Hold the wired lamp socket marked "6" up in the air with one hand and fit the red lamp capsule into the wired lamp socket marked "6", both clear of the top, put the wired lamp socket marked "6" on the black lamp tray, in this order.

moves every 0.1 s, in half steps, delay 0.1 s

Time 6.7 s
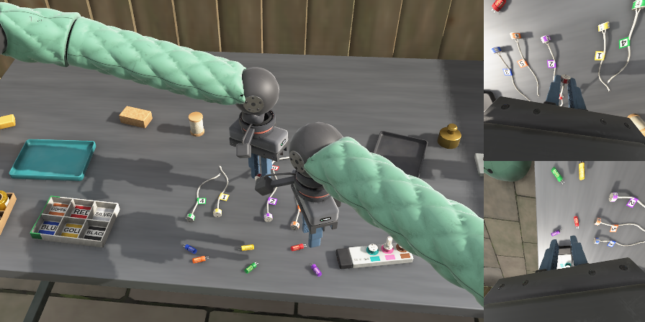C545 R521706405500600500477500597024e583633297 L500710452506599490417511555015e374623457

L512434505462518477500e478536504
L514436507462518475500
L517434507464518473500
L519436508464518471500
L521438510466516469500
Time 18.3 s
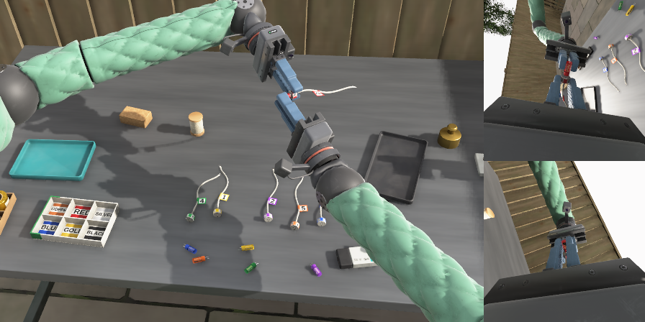C545 R510668461455467583516406472009e580667298 L518669463544533417485594529015e377659457

R510496501
R512496503
hold
R510496501500504502500
R506496498
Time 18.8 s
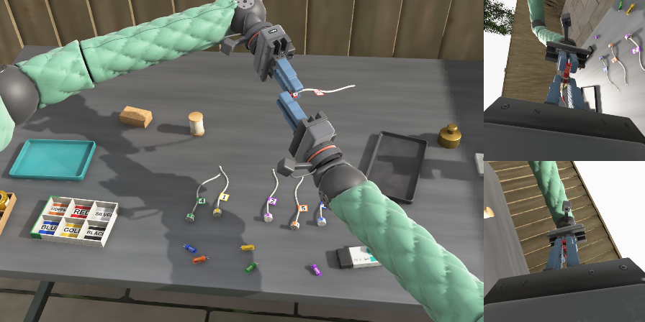C545 R510668462454467582517406472009e580666299 L518669464545533417485594529015e377659457

R502496498
R500498496
R498498496
R498498496
R498496496
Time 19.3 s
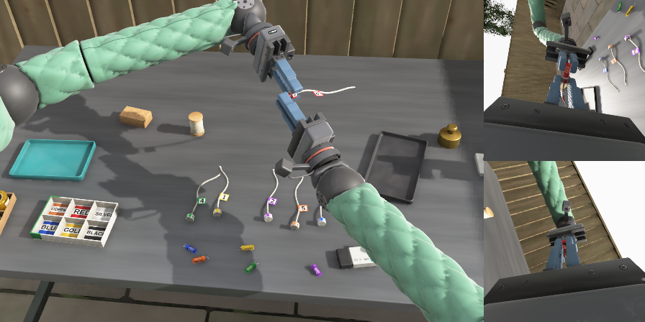C545 R509668461455467583517406471009e580668298 L518669463544533416485594529015e377659457

R496496496
hold
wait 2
R498496496500500500521
hold
hold
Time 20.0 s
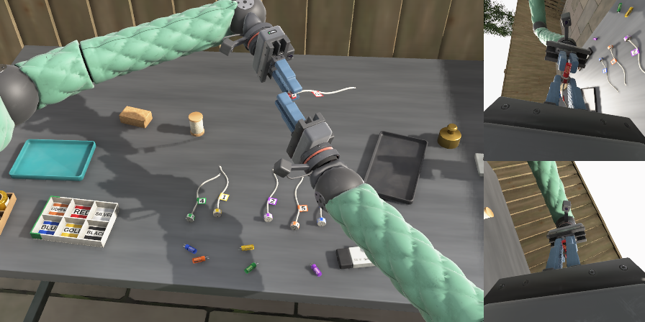C545 R509668461456467583517406472009e580669298 L517669463544533416485594529015e377659457

hold
hold
hold
R503500490
R508502481e502492500
R515506463e511486481
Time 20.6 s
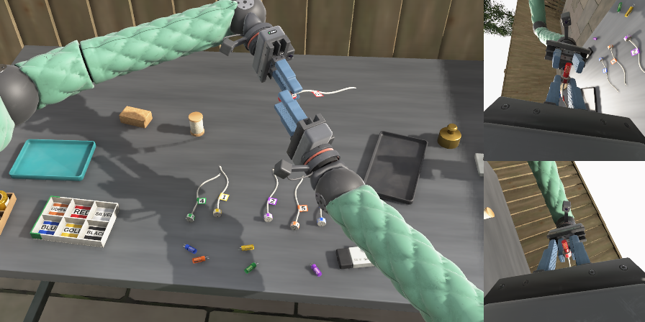C545 R510669459456467583517406472030e580669296 L517669463544533416485594529015e377659457

R522506446498500498500e519486461
R527506432488500493500 L504498496502500502500
R528502424475500486500 L514500495505498508500
R526496422465500481500 L527504492511496515500e550502496
R524492418461500479500 L539510489516494523500e561498493
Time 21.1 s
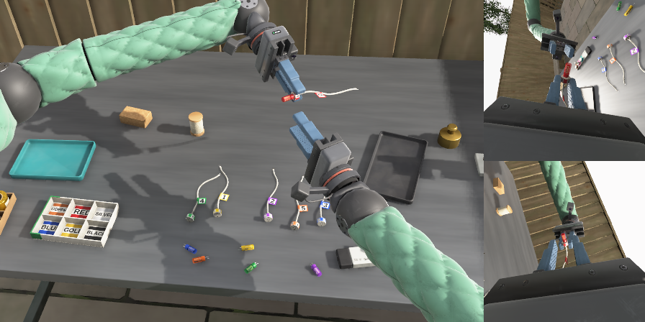C545 R517670442454485587508401488030e589659277 L521670462543539418479592533015e380658457

R518492425463498481500 L547518490520492528500e569480493
R513490441471498486500e513376467 L547516492520490526500
R510488451475500488500e503378482 L543516493520490524500
R505490454477500488500e497360490 L543516491520490526500
R505488458479500488500e488352499 L547518490522488526500
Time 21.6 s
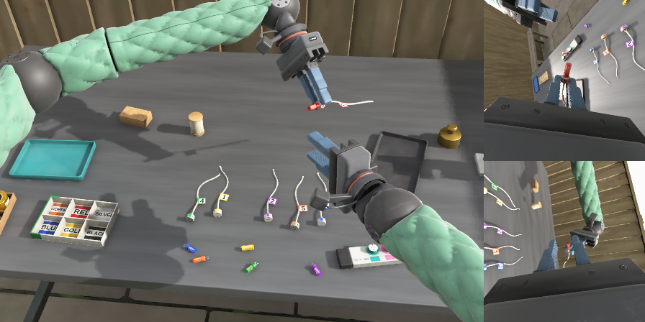C545 R522668426453516587494401515030e593632262 L533675461536562431454577545015e393649456

R503490460481500489500e477346508 L549520488524486526500
R503492466483500491500e471354516 L553526488528484528500
R502490472485500493500e469374518 L561534489532480532500
R499494482490500495500e474414522 L563538489534478533500
R499498492e484456523 L563542489536476531500
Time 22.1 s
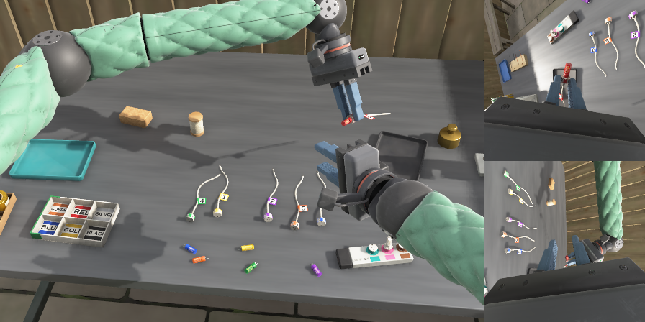C545 R524666417455531584487405528030e589603260 L549684458524586455428547551015e412637451

Re490478523 L561548489538474531500
Re492486523 L555552488538474529500
Re494490522 L547556490538474525500
Re494490522 L543564489540474523500
R492498499e494490522 L535570493533480517500
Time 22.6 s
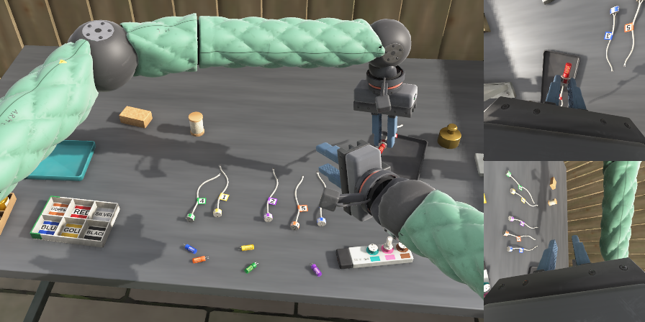C545 R525666417455532584486405529030e588602260 L565700456506600492409508540015e436628440

Re494490520 L527578494517488509500
Re492490523 L512568499506496502500
Re492488521 L504550498
Re495490518 L498526498
Re495490518
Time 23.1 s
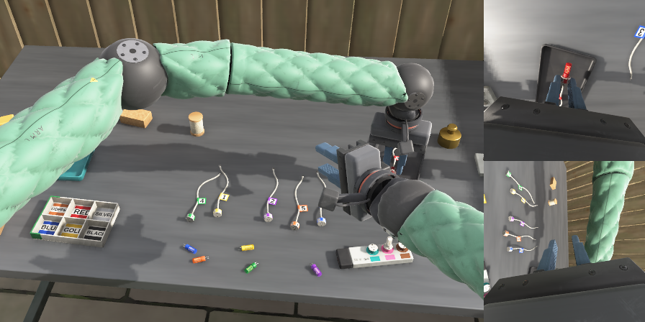C545 R525667417455532584486405529030e588602260 L569717455501600500407501536015e444635436

Re492488523
Re492486521 L498496498
Re492486523
Re494488520
Re494490520
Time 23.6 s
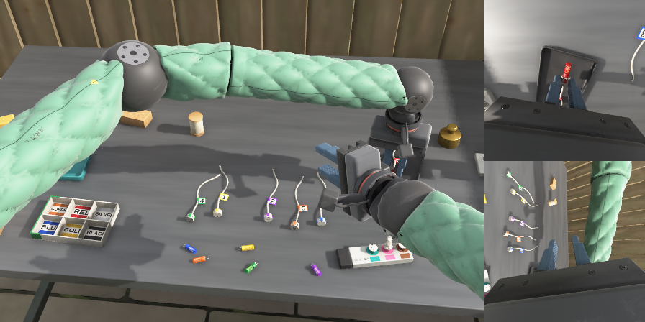C545 R525666417455532584486405529030e588602260 L569717455502600500407501536015e444635436

Re494490520 L494496502
Re495488518 L492496503
Re495488518
Re492488521
Re492486521 L498496500
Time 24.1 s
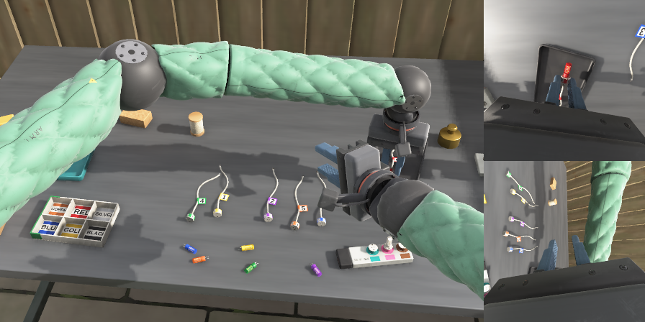C545 R524666417455532584486405529030e588602260 L568717455502600500407501536015e443635436

Re494490520
Re494488520
Re492488523
hold
R496498500 L496500498
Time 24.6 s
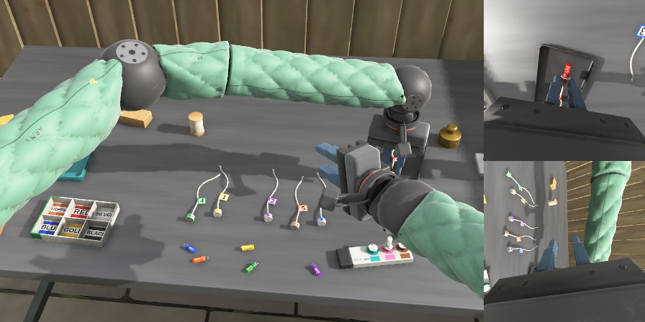C545 R524666417455532584486405529030e588602260 L568717455502600500407501536015e443635436

L496506498
L498514498
R494498500 L498516498
L498516498
L496514500
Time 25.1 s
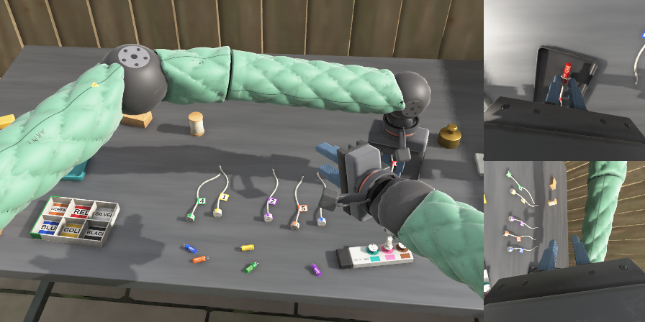C545 R525666417455532584486405529030e588601260 L569721455502600500407501536015e444637436

L496510500
L496506500502500500518
hold
hold
L498496500
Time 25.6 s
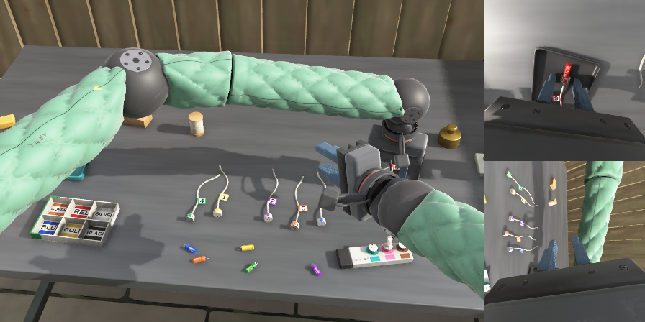C545 R525666417455532584486405529030e588602260 L568723455501600501407501536033e444638436

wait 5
L498496498
hold
hold
L496486500
L496472500
L496456500e515494489
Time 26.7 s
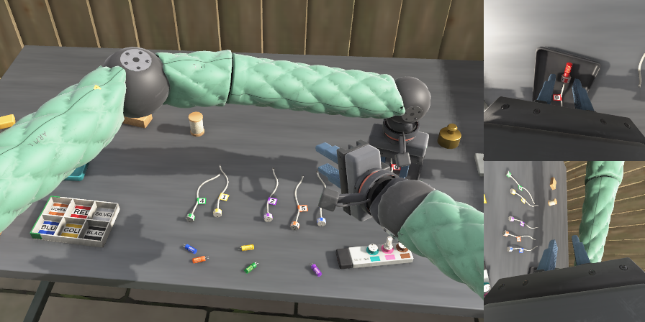C545 R525666417455532584486405529030e588602260 L569720455501600501407501536033e444637436

L496444498e513486489
L496428498e513478489
L496420500e513478489
L496424500e511484489
L496436500e515486487
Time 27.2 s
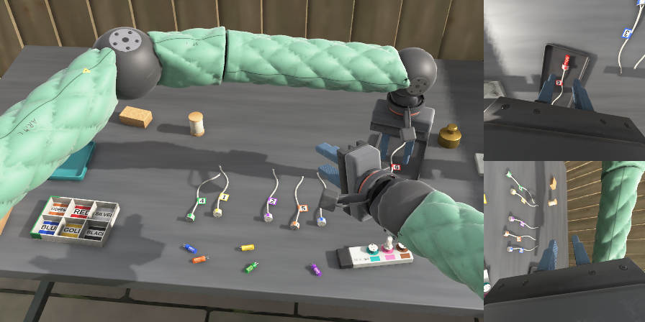C545 R525666417455532584486405529030e588601260 L568702455502600501407501536033e442627436

L498454498e517492485
L498466498
L496484498
hold
L496496500
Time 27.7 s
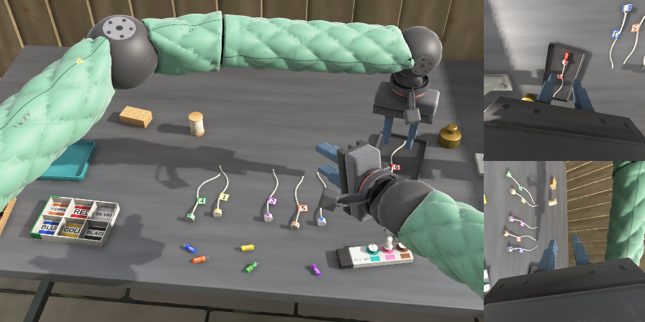C545 R525666417455532584486405529030e588601260 L568696455501600501407501536033e442624436

hold
hold
hold
hold
hold
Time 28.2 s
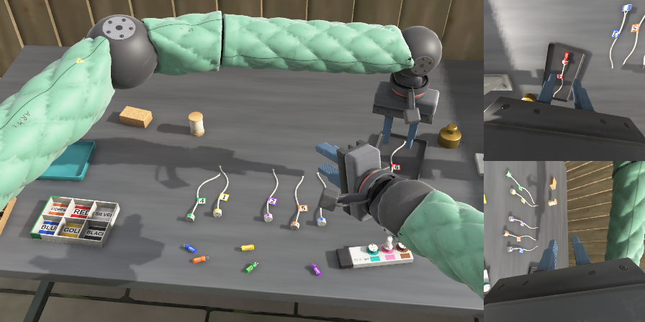C545 R525666417455532584486405529030e588602260 L568695455501600501407501536033e442623436

hold
hold
hold
hold
hold
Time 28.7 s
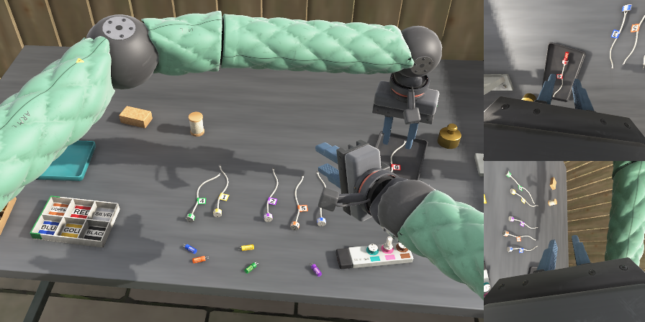C545 R525666417455532584486405529030e588602260 L568695455501600501407501536033e442623436

done
